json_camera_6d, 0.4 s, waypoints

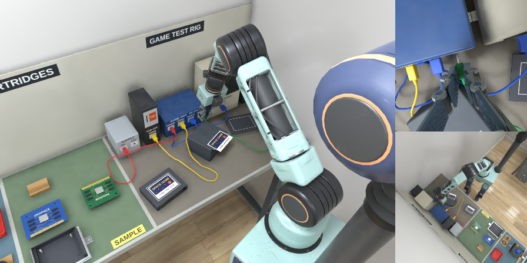R 28 -65 1269, -17 52 84, 84 -37 40, 11. Base. Camera 965, 3 -68 -73
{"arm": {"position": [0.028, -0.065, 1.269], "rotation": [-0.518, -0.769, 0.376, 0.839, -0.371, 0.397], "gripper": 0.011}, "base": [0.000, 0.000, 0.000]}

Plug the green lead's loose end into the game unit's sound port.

{"arm": {"position": [0.026, -0.059, 1.274], "rotation": [-0.519, -0.768, 0.376, 0.838, -0.370, 0.401], "gripper": 0.000}, "base": [0.000, 0.000, 0.000]}
